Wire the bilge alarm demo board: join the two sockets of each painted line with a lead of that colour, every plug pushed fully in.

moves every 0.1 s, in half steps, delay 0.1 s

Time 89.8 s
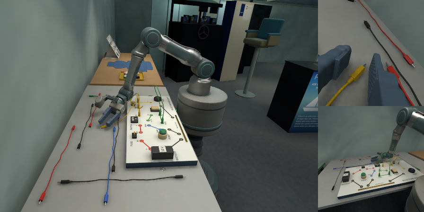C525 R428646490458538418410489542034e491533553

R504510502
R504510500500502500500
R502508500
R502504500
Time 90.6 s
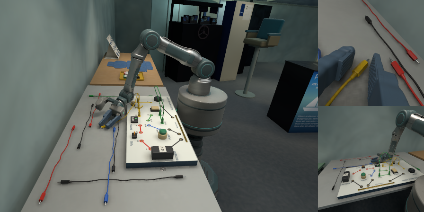C525 R428650490456538418410489543028e490536553

R506502500
R508504500500500500485
R506504500
R506504500
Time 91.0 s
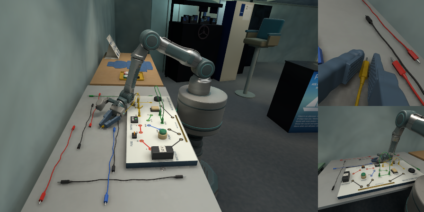C525 R429651490456538418410489543013e490537552

hold
hold
R506502500500500500495
hold
R504502500500500500496
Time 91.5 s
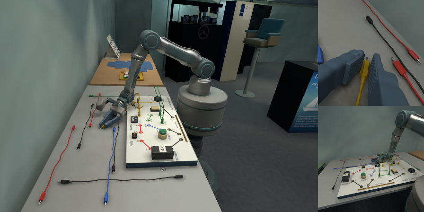C525 R429651490456538418410489543012e490537552

hold
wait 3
R506474504500498498500
R510442506498494496500
R516408514498486490500
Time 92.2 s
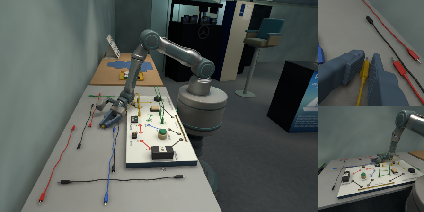C525 R430650490457538418410489543012e490536552

R526394522500478482500
R536392536508476476500
R545402549516476474500
R559420565526478472500
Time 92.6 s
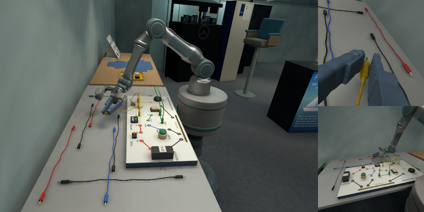C525 R434629494472543414405500531012e499518560

R569438577536482470500
R573460585544488471500
R575480589552492473500
R573494589556494477500
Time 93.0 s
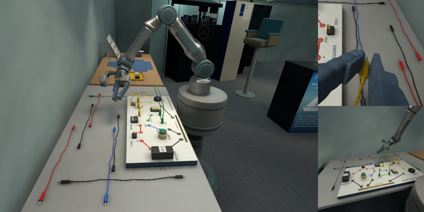C525 R448616509493565425403514521012e514501568

R571500589558496483500
R569504591558500489500
R569502593560502493500
R571502595562502499500
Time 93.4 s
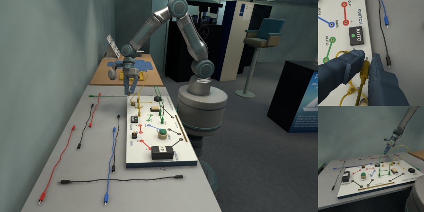C525 R463616528505590456405518526012e527491569

R571502597560500505500
R573506599558500507500
R573514599556500509500
R571532595552496509500
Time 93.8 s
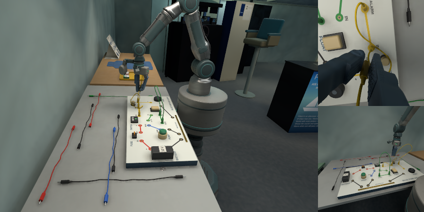C525 R478617548503600497405504531012e541485568

R565550587546494505500
R551570567538494496500
R535580546528492490500
R522574524518494488500
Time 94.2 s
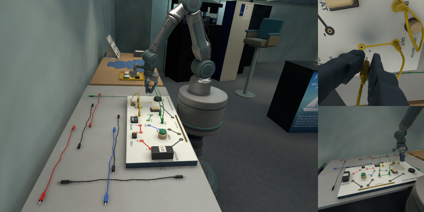C525 R491627565499596529404491527012e540486564

R512556510510498490500
R506530502504500494500
R504512502500500496500
hold
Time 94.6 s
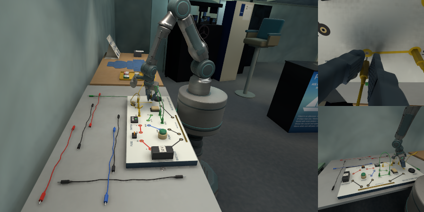C525 R493640568506592538403496524012e527493558

R502500502500500500500
hold
hold
hold
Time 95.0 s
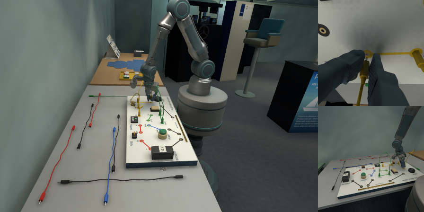C525 R493640568506592538403497524012e526494558

hold
hold
R504496504
hold
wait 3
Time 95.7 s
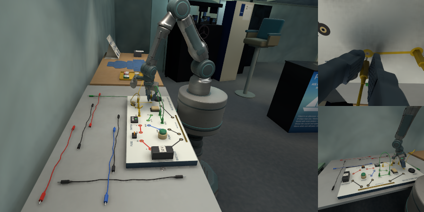C525 R494640568506592538403497524012e527494558

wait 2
R502502500
R502504500
R502506500
R502504500
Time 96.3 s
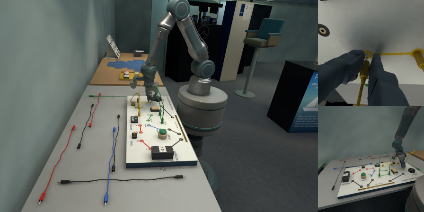C525 R494641568506592538403497524012e526494558

R502504500
R502504502
R502504502
R502502502
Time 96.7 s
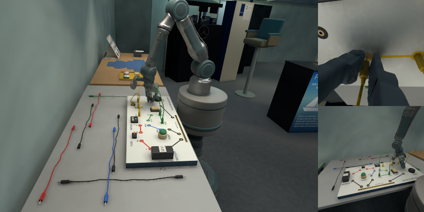C525 R494642568506592538403497524012e525495557

hold
R502500500
hold
hold
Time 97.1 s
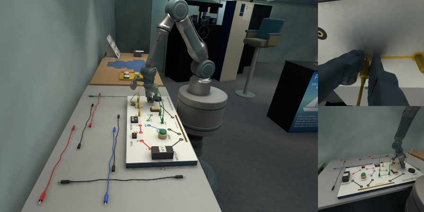C525 R494643568506592538403497524012e524495557

R502498502
hold
R502502502
R502506502
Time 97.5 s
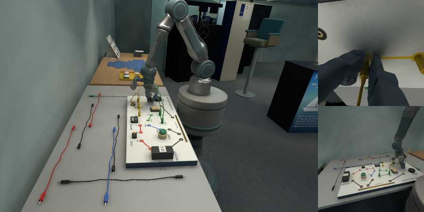C525 R494643568506592538403497524012e524495557

R502504502500500500504
R502500502500500500510
R502498502500500500506
hold
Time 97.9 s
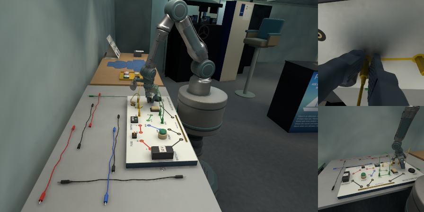C525 R494644568507592538403497524013e523496557

hold
R502494502498500502500
R504478508494500500500
R504460516488500500500
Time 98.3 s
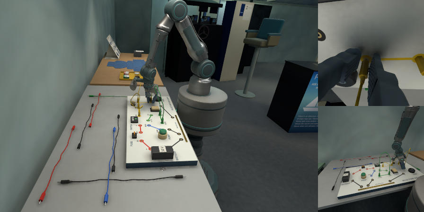C525 R494644568506592538403497524018e524496557

R506454518484500500500
R506460512486500500500
R508478504490500500500
R510494500494500500500
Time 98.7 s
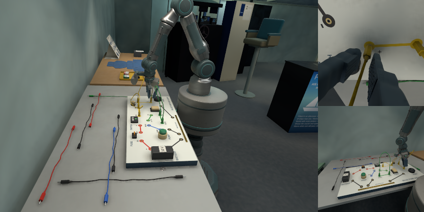C525 R494636571507596528403500524018e532489565

R508502500496500500500
hold
hold
R502498500500500500482
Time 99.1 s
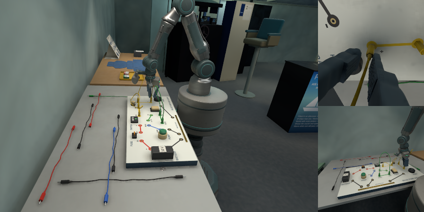C525 R495635571507597525403500524018e534488566

hold
hold
hold
hold
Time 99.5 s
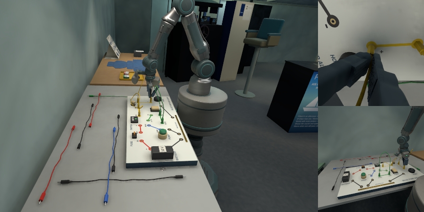C525 R495635571507597525403500524002e534488566

R504504502
R504512502
R504516502
R504518500
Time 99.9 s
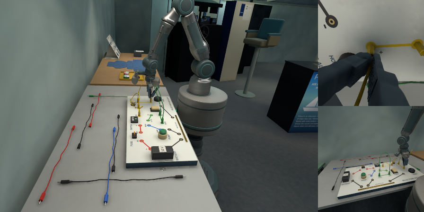C525 R495636571506597525403500524002e533489566

R506520500
R504518502
R506518502
R506520502
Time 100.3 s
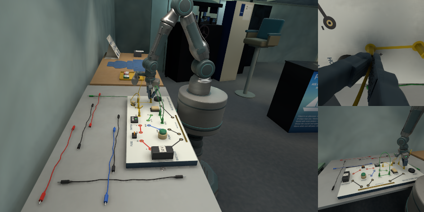C525 R495638571506597525403500524002e531490565

hold
hold
R504510500
R504502500500500498518
R504500500
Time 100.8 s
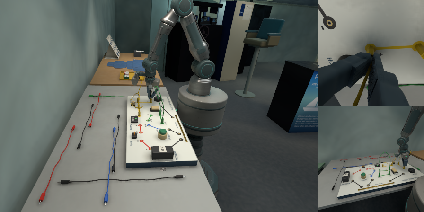C525 R495638571506597525403500524002e531490565

hold
R504500500
R502496498
R500474488498500502500
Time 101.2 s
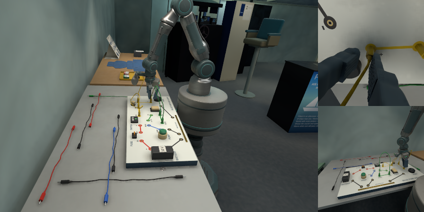C525 R495638571507597525403500524020e531490565

R494446474492500504500
R492416458484500504500
R489398448478500504535
R489388442476500504500
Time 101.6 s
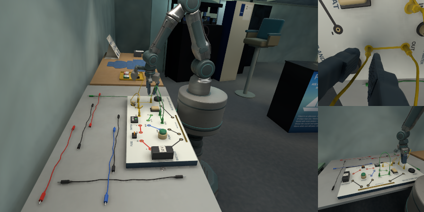C525 R493625564504598518403500524020e541485567

R489388440476498506500
R485396438480488508500
R481410440486476508500
R481436446496460506500
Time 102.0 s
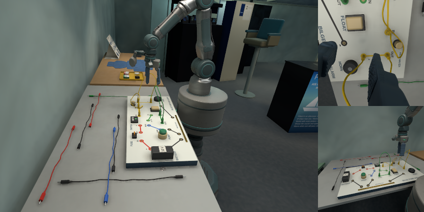C525 R490602551498600503402498518055e560479573

R481460452504446502500
R479480456508440498500
R479492458510440496500
R480500460512442494500
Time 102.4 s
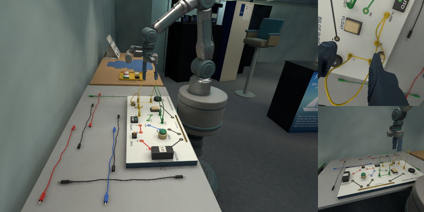C525 R485595541497600505402498479055e561479571

R480504462514442494475
R480510464514442492500
R480514464514442490500
R478514466514442488500
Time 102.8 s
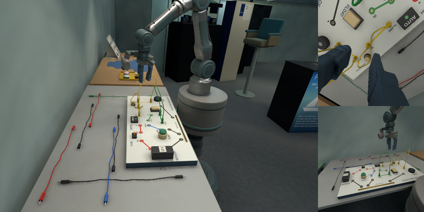C525 R480597532499599514421508439030e552481564

R480514468514444488500
R480514470514444486500
R480514470514442486500
R480514468514444486500
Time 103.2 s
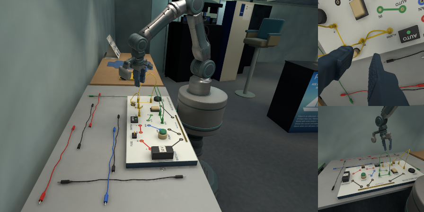C525 R475601525501597525455522414030e543486555

R482514468516444486500
R480514470516444484500
R480514470516444484500
R478514470516444482500
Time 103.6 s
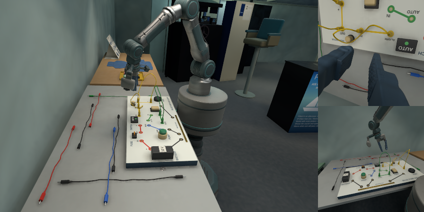C525 R470604518499593536497536407030e536492545

R480514468516446482500
R480516468518446480500
R480514468518446480500
R478516468518446480500
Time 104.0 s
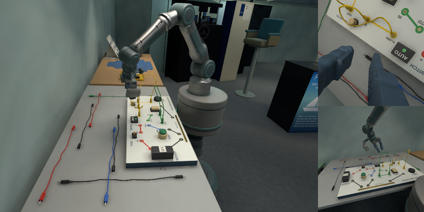C525 R465608511496588547540545420030e530500536

R476516468520448478500
R478520468522450476500
R478522466522450476500
R480526470524450474500
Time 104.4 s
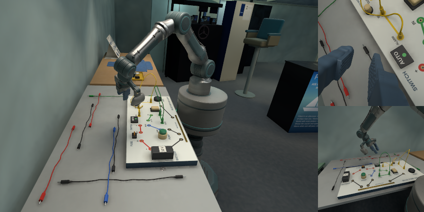C525 R460612503491581557574544449030e525510526

R480528472524452472500
R480534474526454472500
R482538474526454472500
R486544476528456468500
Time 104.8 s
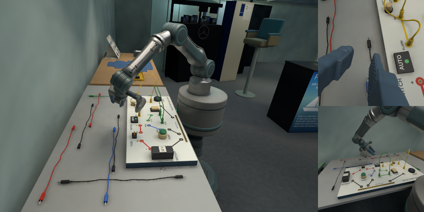C525 R455619497485572567594532487030e521523516

R486548482530458468500
R488554486530460466500
R492558488530462466500
R492560488530466466500
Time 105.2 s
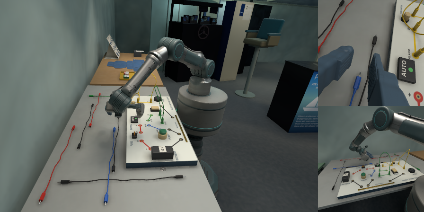C525 R452631492480561576598506521030e518540507

R492560488528472470500
R494556492518482482500
R498546496506492494500
R500524500
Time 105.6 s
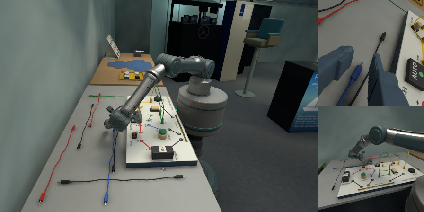C525 R450644490477552582592483536030e517559500

R502506502500500500500
hold
hold
hold
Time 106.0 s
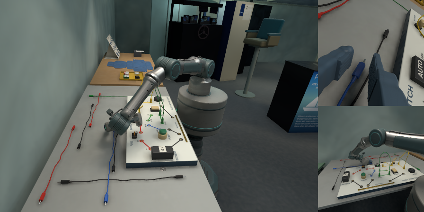C525 R450646490477552582591483537030e516562500

hold
R500502502498498500493
R498508500
R500512500
R502512500500500502500
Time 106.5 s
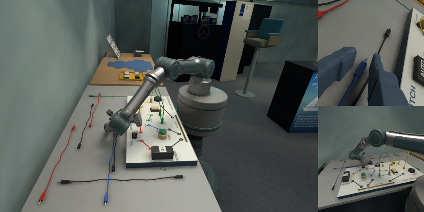C525 R449648490476552582591483537023e516563500

R502508502
R502504502
R502502502
R502502502
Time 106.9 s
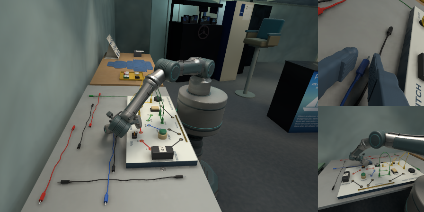C525 R449650489476552582591484537023e516565500

R502502502
R502502502500500500494
hold
R502502502500500500490
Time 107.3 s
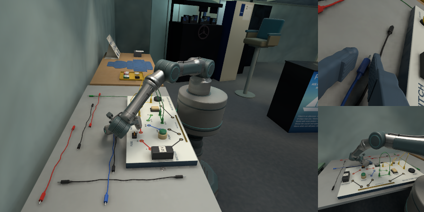C525 R449651489476552582591484537023e516566500

hold
R502504502
R502504502500500500495
hold
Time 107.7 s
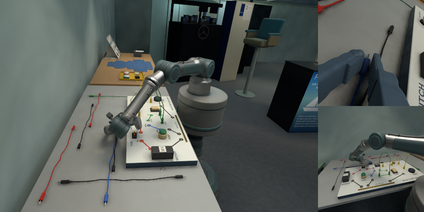C525 R449651489476552582591484537012e516567499

hold
hold
R500466508498502502500
R496430514494506504500
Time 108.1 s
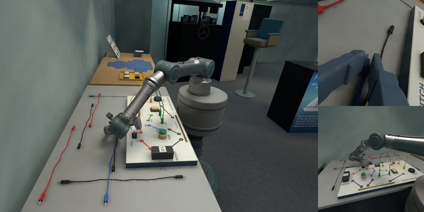C525 R449651489476552582591484537011e516567499

R492396522490512510500
R488386532486518514500
R479388546484520514500
R471398562484522514500
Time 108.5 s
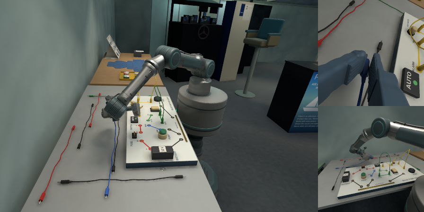C525 R446630495480557580596494529010e515549505

R463412576482524516500
R455426585482524518500
R451444595482524518500
R447458599480524518500
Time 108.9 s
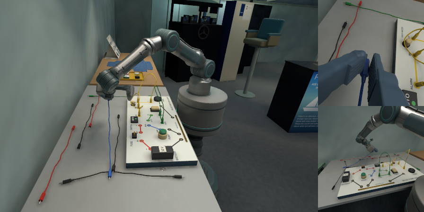C525 R437613511485565574599508512010e512531518

R445468603480526518500
R445474605480526520500
R445476603480526520500
R445474603478526520500
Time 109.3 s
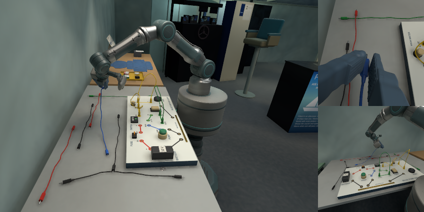C525 R425607533490574566597522490010e508521533

R443474605478526522500
R449474603478528522500
R479478590478528522500
R515480568476528522500
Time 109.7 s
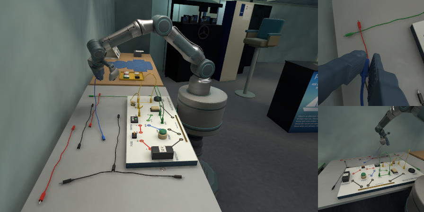C525 R414602555491583555588533466010e504516549

R558492511476528522500
R587504455478528522500
R601514423478528522500
R601514421476528520500
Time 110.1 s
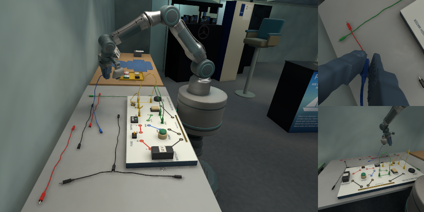C525 R427602554486589543572539443010e514503556

R599514423476528520500
R599512423476528520500
R599510421474528520500
R599504423474528518500
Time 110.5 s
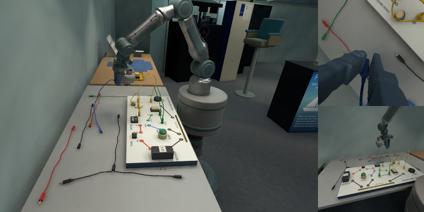C525 R447605537479593531552537423010e529493554

R599498423476526518500
R599492421478526518500
R599484421478526518500
R597480423478526518500
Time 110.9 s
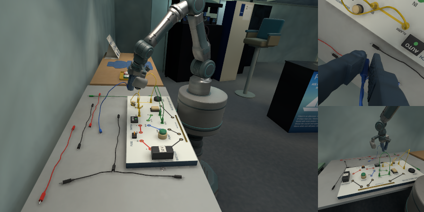C525 R468605520471593521530530409010e544486553

R597480423478524518500
R597484423478524516500
R599494423478524516500
R597506423480522516500
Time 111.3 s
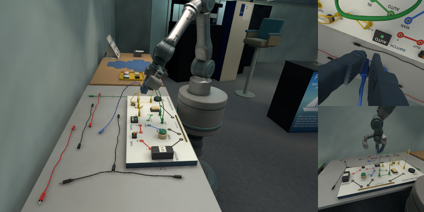C525 R488602504461591513508517402010e558482553

R595524425482520516500
R589544431482520514500
R575570441484518512500
R559588453486516512500
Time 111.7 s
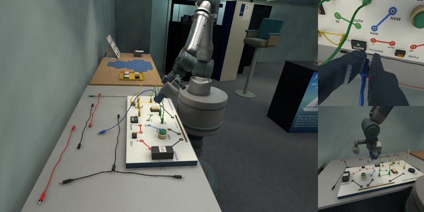C525 R507609488452587508491504400010e564483546

R538604468490510508500
R522608484494506504500
R508596496496502500500
R502574500
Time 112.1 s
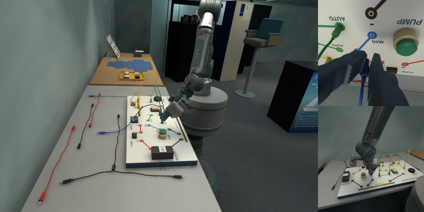C525 R514631482447585507484498401010e563493527

R500542502
R502516502
hold
R502498500
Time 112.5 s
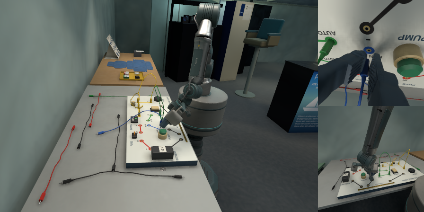C525 R514639483448585506484497401010e560499519

hold
hold
hold
R500500500496500500500
